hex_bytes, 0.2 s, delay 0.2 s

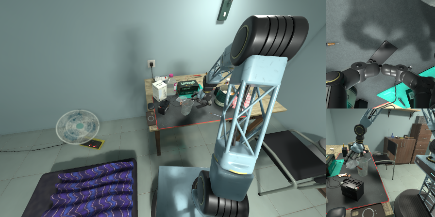R 347 699 690, 9 98 20, -83 -3 56, 1, tips 0 -14 158, 30 108 169, 0 11 161, -30 108 169. Base. Head 2 48. Camera 1496, 0 74 67, 100 0 0

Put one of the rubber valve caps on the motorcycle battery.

7E88C35737F680D7A7FF4800800800800800800800800800800800800800800800800800
